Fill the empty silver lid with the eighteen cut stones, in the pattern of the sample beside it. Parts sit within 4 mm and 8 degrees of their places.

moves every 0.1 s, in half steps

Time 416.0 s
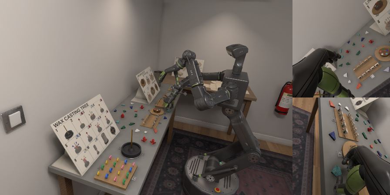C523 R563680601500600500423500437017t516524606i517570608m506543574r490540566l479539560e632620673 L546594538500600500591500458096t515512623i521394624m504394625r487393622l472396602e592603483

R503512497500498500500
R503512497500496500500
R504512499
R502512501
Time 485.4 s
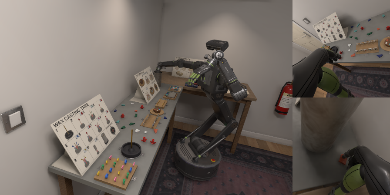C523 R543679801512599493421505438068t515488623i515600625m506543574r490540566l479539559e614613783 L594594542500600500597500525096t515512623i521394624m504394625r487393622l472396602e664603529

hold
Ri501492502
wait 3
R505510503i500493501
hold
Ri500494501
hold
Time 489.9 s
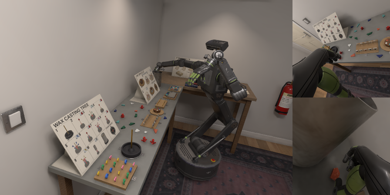C523 R533678793500600500421500439027t516518607i516576608m506544574r490540566l478539560e617611785 L594594543500600500597500525096t515512623i521394624m504394625r487393622l472396602e664603529

R504510499
R504512501
R504512501
R504512499
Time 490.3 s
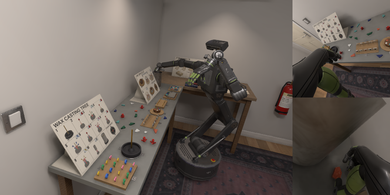C523 R533680793500600500421500439027t516518607i516576608m506544574r490540566l478539560e617612784 L594594543500600500597500525096t515512623i521394624m504394625r487393622l472396602e664603529

R504512499
R504512501
R504512501
R502512499
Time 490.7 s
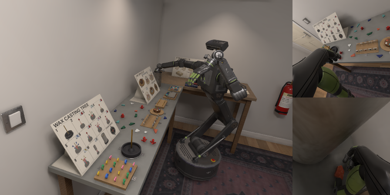C523 R534682793500600500421500439027t516518607i516576608m506544574r490540566l478539560e617612784 L594594543500600500597500525096t515512623i521394624m504394625r487393622l472396602e664603529

R502512499
R502510499
R502510499
R502510499
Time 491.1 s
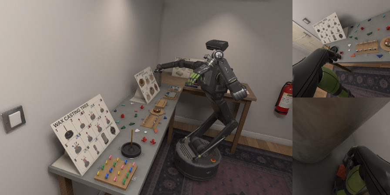C523 R534685793500600500421500439027t516518607i516576608m506544574r490540566l478539560e616613784 L594594543500600500597500525096t515512623i521394624m504394625r487393622l472396602e664603529

R501510498
R502500499
R502500499
hold
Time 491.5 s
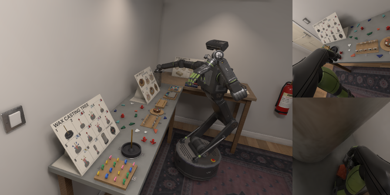C523 R534685793500600500421500439027t516518607i516576608m506544574r490540566l478539560e616614784 L594594542500600500597500525096t515512623i521394624m504394625r487393622l472396602e664603529

hold
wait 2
R499496498500498500500
R499492498498496499500t501506500i500495500
hold
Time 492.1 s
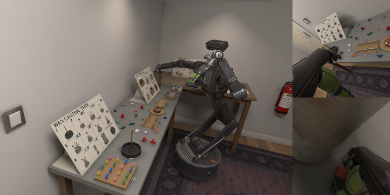C523 R534684793501600500422500438025t516519607i516575608m506544574r490540566l478539560e615614783 L594594543500600500597500525096t515512623i521394624m504394625r487393622l472396602e664603529

Ri501495500
Ri500495500
Ri500495500
Rt500496499i500499499
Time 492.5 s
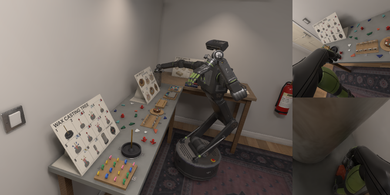C523 R534684793501600499422500438018t517523607i517569608m506544574r490540566l478539560e615614783 L594594543500600500597500525096t515512623i521394624m504394625r487393622l472396602e664603529

Rt500500499i501498499m500500499r500500499l501500499
Rt500503498i501495498m500500497r500500497l501500497
Rt500504499
Rt500502499i500497499m500500497r500500497l500500497
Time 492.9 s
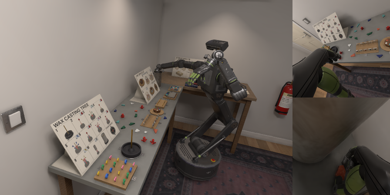C523 R534684793501600499422500438019t517522607i517568608m506544572r490540564l479539557e615614783 L594594543500600500597500525096t515512623i521394624m504394625r487393622l472396602e664603529

Rm500500497r500500497
Rm500500497r500501498l500501498
hold
R502498499i501496499r500501499
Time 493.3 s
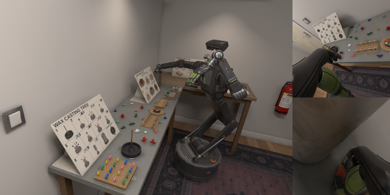C523 R534684793501600499422500438019t517522607i517568608m506544568r490541561l479540555e615614783 L594594542500600500597500525096t515512623i521394624m504394625r487393622l472396602e664603529

R502482499t500503499i501495499m500500499
R500460500m500501498r500501498l500501499
R497434497502496501500t499503499l500501498
R495414489502492501500t499502499m500500498
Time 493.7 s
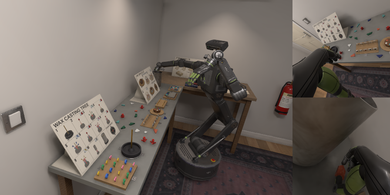C523 R533675793500600500423500437019t517523607i517569608m506544567r490542559l478541554e617611784 L594594543500600500597500525096t515512623i521394624m504394625r487393622l472396602e664603529

R489398482503486503500t499501499i500496498
R480392473503478503500m500500501l500499501
R476392461504470505500r500500501
R480394452506464507500m500500502
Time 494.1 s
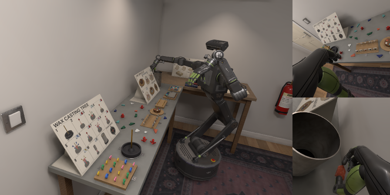C523 R528652787497600502434500425019t517522607i517568608m506544567r490542559l478540554e613607783 L594594543500600500597500525096t515512623i521394624m504394625r487393622l472396602e664603529

R488402437507458509500
R501412423507452509500t500502499i501495498m500500499e475474484 Le495496504
R520434409507450509500t500503499i501494498r499500499l501501499e497482497
R537458398505452511500i501495498m500500498e515494508
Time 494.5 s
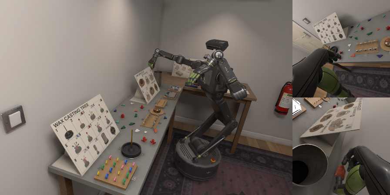C523 R527633771489599505464501407019t517522607i517568608m506544567r490542559l478540554e609603781 L594594542500600500597500525096t515512623i521394624m504394625r487393622l472396602e665603529

R551486396503454510500r500500498e525500514
R559504395500458506500m500500499l500500499
R559520395497462505500r500501499
R557534396498464501500
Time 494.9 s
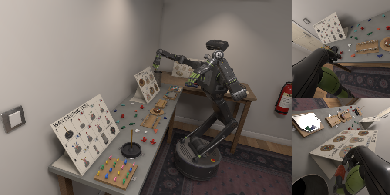C523 R539632748481598502496501400019t517522607i517568608m506544565r490542558l478541552e616604784 L594594542500600500597500525096t515512623i521394624m504394625r487393622l472396602e664604529

R557544400499466498500t499502498
R553548402499470496500i500496498m500500501r500500501l500500501
R550552400498472494500r500499501
R548556401498474492500i501495498
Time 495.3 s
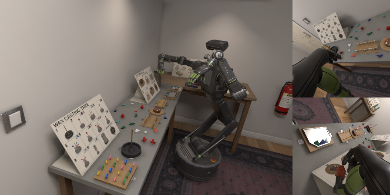C523 R551642726484599498520501402019t516523607i517569608m506544566r490542558l478541553e615606784 L594594542500600500597500525096t515512623i521394624m504394625r487393622l472396602e664604529

R547558403500478492500t500503499i501494498e468506484
R547558403502480491500t500504498i501493497m500500498r500501498l501500499
R545556402502482491500l501501498
R545556402501486489500t500503498i501494498m500501498l500501498
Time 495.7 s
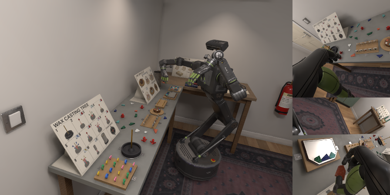C523 R561654704491600497535501406019t517523607i517568608m506544565r490542557l479541552e607609779 L594594542500600500597500525096t515512623i521394624m504394625r487393622l472396602e664604529

R542556400503488489500
R541556405504490491500
R538556416502492493500m500500499r500500499
R531552433501494496500
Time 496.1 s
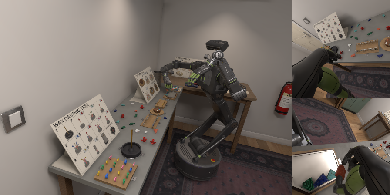C523 R570666684498600500543500410019t517523607i517569608m506545563r490543557l478542551e595615768 L594594542500600500597500525096t515512623i521394624m504394625r487393622l472396602e664604529

R519548459501496496500e475514470
R509540481m500500501
R505522494i501495498r500500501l501500501
Rt499501499i501496499m500499502r500500502l501499502
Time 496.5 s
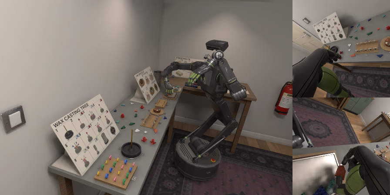C523 R573674677501600500544500410019t517523607i517569608m506545564r490542556l478542551e592618764 L594594542500600500597500525096t515512623i521394624m504394625r487393622l472396602e664604529

R501502502m500499503r500499502
Rr500499502l500499502
R502502501i500496498m500500502r500499502
R504504505500502500500
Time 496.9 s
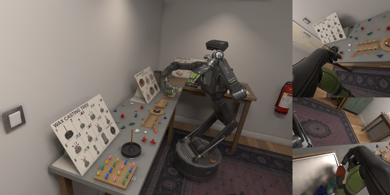C523 R573674677500600500544500410018t516523607i517568608m506544567r490541559l478540554e592618764 L594594542500600500597500525096t515512623i521394624m504394625r487393622l472396602e664604529

R504508507500504500500
R504510507500506500500
R504510505
R503510503
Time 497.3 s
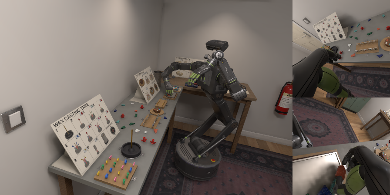C523 R573676678500600500541500409019t516522607i517568608m506544567r490541560l478540554e593619765 L594594542500600500597500525096t515512623i521394624m504394625r487393622l472396602e664604529

R501510502
R501510502
R498506501
R496502501
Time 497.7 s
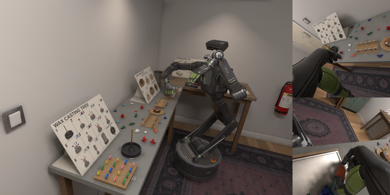C523 R573678678501600500541500409019t516522607i517568608m506544567r490541560l478540554e593619765 L594594542500600500597500525096t515512623i521394624m504394625r487393622l472396602e664604529

R494502502
R494502502
hold
hold
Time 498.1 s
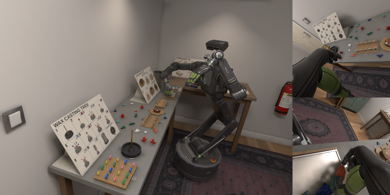C523 R572678678500600500541500409019t516522607i517568608m506544567r490541560l478540554e593620764 L594594542500600500597500525096t515512623i521394624m504394625r487393622l472396602e664604529

hold
hold
hold
R501502504
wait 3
R502502501
R504502501t500501499i501497499m500500501
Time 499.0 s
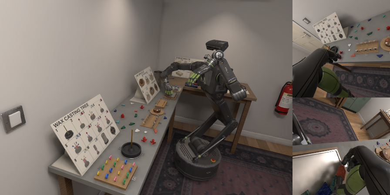C523 R572678679500600500541500409019t516522607i517568608m506544567r490541560l478540554e593620765 L594594542500600500597500525096t515512623i521394624m504394625r487393622l472396602e664604529

Ri500499500m500500501
Rt500499500i500501500m500500499
Rt499496500i499503500m500500499
hold
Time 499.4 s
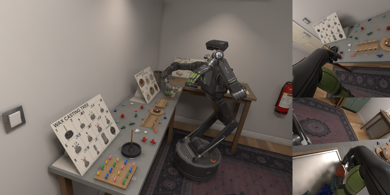C523 R572678679500600500541500409021t516521607i517569608m506544567r490541560l478540554e593620765 L594594542500600500597500525096t515512623i521394624m504394625r487393622l472396602e664604529

Rt500499500i499504500m500500503r500500502l500500502
Rt501501500m500499505l500499504
Rm500500505r500500502
Rm500500504r500500502l501499503
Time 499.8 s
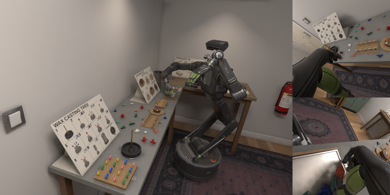C523 R572678679500600500541500409023t516520607i516573608m506543571r490541562l478540557e593620765 L594594542500600500597500525096t515512623i521394624m504394625r487393622l472396602e664604529

Ri500500499r500500502
Rr500500502
R501498502t500499500i500502500m500500501r500500502l500500501
R501484502500504500500
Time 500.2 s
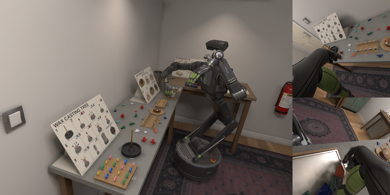C523 R572677679501600500541500409024t517520607i516574608m506544574r490541565l479539559e593619765 L594594542500600500597500525096t515512623i521394624m504394625r487393622l472396602e664604529

R497468497500512500500i500501500r500499501
R483454484500522500500r500499501
R463450471500532500500
R438466451500542500500
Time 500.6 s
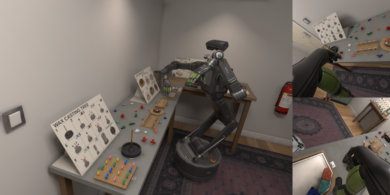C523 R566667674501600501522500402025t517519607i516575607m506544574r490540566l479539560e592616764 L594594542500600500597500525096t515512623i521394624m504394625r487393622l472396602e664604529

R421486435498548501500e461488451
R413498429498548501500e455488436
R414500431501548502500
R424500439501542502500
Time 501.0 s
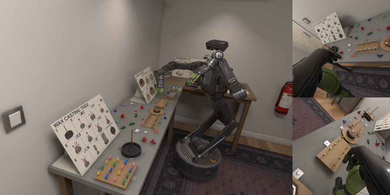C523 R547666658501600501486501401025t517519607i516575607m506544574r490540566l479539560e582615751 L594594542500600500597500525096t515512623i521394624m504394625r487393622l472396602e664604529

R437498447499536502500
R454502463499528502500
R468504476499518502500
R485502490499510502500
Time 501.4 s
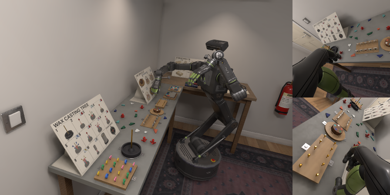C523 R537666650501600500468500405025t517519607i516575607m506544574r490540566l479539560e578615741 L594594542500600500597500525096t515512623i521394624m504394625r487393622l472396602e664603529

hold
hold
hold
hold
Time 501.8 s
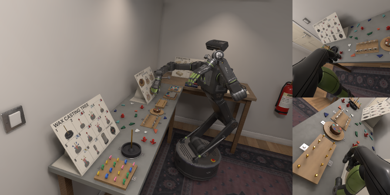C523 R537666650500600500468500405025t517519607i516575607m506544574r490540566l479539560e578615741 L594594542500600500597500525096t515512623i521394624m504394625r487393622l472396602e664603529

B504504502
B510512506
B516521511
B522530514
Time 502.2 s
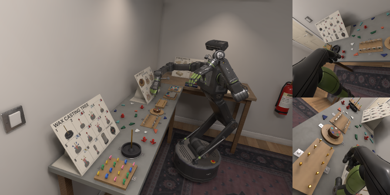C523 R534666641500600499470499405025t517519607i516575607m506544574r490540566l479539560e574615733 L594593534500600499596500527096t515512623i521394624m504394625r487393622l472396602e664604523

B528537518
B533543521
B536547523
B538550524
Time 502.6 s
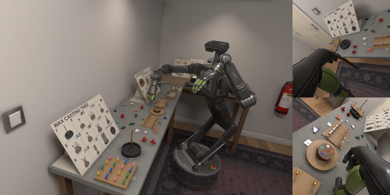C523 R526666608500600500476500403025t517519607i516575607m506544574r490540566l479539560e561615706 L593594505500600500594500533096t515512623i521394624m504394625r487393622l472396602e664604501

B539551525
B539552526
B538551526
B536548524
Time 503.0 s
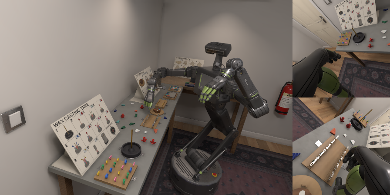C523 R521666569500600500484500401025t517519607i516575607m506544574r490540566l479539560e547615670 L595594472500600500591500541096t515512623i521394624m504394625r487393622l472396602e666603474

B533543521
B529537518
B523531515
B518524512
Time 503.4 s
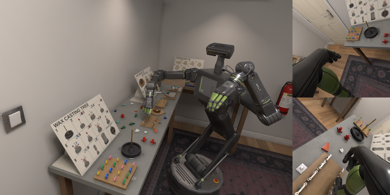C523 R518666545500600500489500401025t517519607i516575607m506544574r490540566l479539560e539615643 L598593452500600500589501545096t515512623i521394624m504394625r487393622l472396602e669603455

B512515507
B505506503
hold
hold
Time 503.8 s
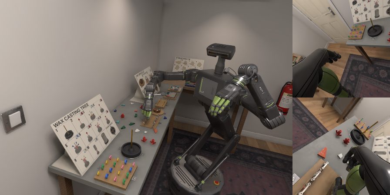C523 R518666538500600500490500400025t517519607i516575607m506544574r490540566l479539560e537615636 L598594446500600500589500546096t515512623i521394624m504394625r487393622l472396602e669604450

hold
hold
hold
hold
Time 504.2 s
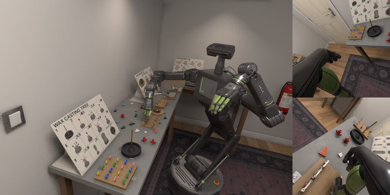C523 R518666539500600500490500401025t517519607i516575607m506544574r490540566l479539560e537615637 L598594447500600500589500546096t515512623i521394624m504394625r487393622l472396602e669604450

hold
hold
hold
R491500490500506500500
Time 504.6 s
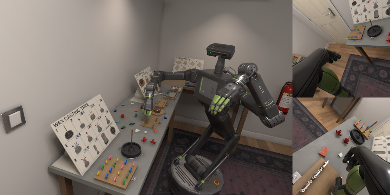C523 R518666539500600500489500401025t517519607i516575607m506544574r490540566l479539560e537615637 L598594447500600500589500546096t515512623i521394624m504394625r487393622l472396602e669604450

R476500474500514500500
R460502455500522500500
R448502442500530500500
R439508432500538500500
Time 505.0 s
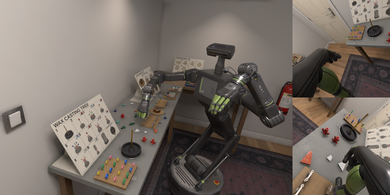C523 R508666528501600500471501404025t517519607i516575607m506544574r490540566l479539560e536615626 L598594447500600500589500546096t515512623i521394624m504394625r487393622l472396602e669604450

R436520429498542501500
R454544449499538502500
R476566474501534502500e511516453
R490560493499524502500e506512477
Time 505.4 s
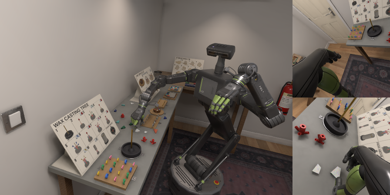C523 R499677518501600501446501416025t517519607i516575607m506544574r490540566l479539560e539617610 L598594447500600500589500546096t515512623i521394624m504394625r487393622l472396602e669604450

R496542501499514502500
R501524502
hold
R501502502
hold
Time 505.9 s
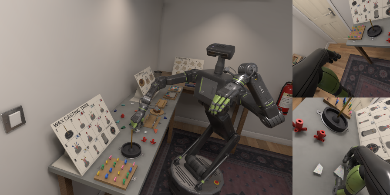C523 R499681518500600500443500418025t517519607i516575607m506544574r490540566l479539560e539619608 L598594447500600500589500546096t515512623i521394624m504394625r487393622l472396602e669604450

R499502504500502500500
R498504501500504500500
R496506499500506500500
R495508497500506500500
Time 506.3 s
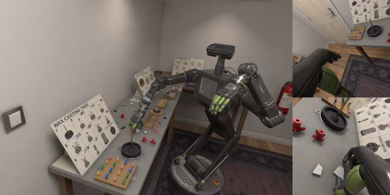C523 R498681518500600500441500420025t517519607i516575607m506544574r490540566l479539560e540620608 L598594447500600500589500546096t515512623i521394624m504394625r487393622l472396602e669604450

R495510497500504500500
R499510498
R501512502
R501512504
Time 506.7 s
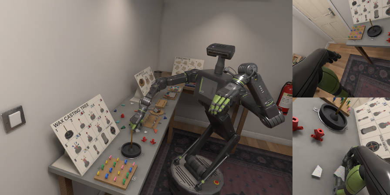C523 R497684517500600500439500421025t517519607i516575607m506544574r490540566l479539560e540621606 L598594447500600500589500546096t515512623i521394624m504394625r487393622l472396602e669604450

R501512502
R501512502
R501512502
R501510502
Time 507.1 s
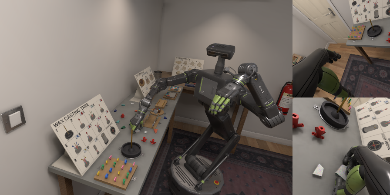C523 R497686517500600500439500421025t517519607i517575607m506544574r490540566l479539560e541622606 L598594447500600500589500546096t515512623i521394624m504394625r487393622l472396602e669604450

R501500502
hold
hold
hold
